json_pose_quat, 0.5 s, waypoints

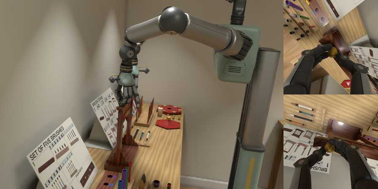R 564 23 352, -1 0 -100, -35 94 0, 16, tips 0 -20 144, 23 4 146, 0 14 147, -23 77 145. L 550 256 353, 1 0 -100, 78 -62 0, 15, tips 0 21 144, 23 -5 145, 0 -12 146, -23 -77 145. Base. Camera 283 1555 743, 13 -96 -25, -98 -16 9
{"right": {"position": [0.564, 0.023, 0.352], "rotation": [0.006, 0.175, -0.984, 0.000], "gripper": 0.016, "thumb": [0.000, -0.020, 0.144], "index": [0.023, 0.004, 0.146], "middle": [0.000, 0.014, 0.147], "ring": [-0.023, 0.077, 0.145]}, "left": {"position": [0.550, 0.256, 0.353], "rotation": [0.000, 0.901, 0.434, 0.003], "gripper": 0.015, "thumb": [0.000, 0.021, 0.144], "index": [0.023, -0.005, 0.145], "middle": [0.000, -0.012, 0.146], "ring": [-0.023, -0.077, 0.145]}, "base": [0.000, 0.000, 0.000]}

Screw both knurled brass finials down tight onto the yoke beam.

{"right": {"position": [0.564, 0.022, 0.354], "rotation": [0.005, 0.171, -0.985, 0.001], "gripper": 0.002, "thumb": [0.000, 0.005, 0.132], "index": [0.023, -0.005, 0.141], "middle": [0.000, -0.013, 0.133], "ring": [-0.023, 0.078, 0.145]}, "left": {"position": [0.549, 0.257, 0.355], "rotation": [0.000, 0.941, 0.338, 0.002], "gripper": 0.000, "thumb": [0.000, -0.003, 0.133], "index": [0.023, 0.012, 0.137], "middle": [0.000, 0.007, 0.137]}}
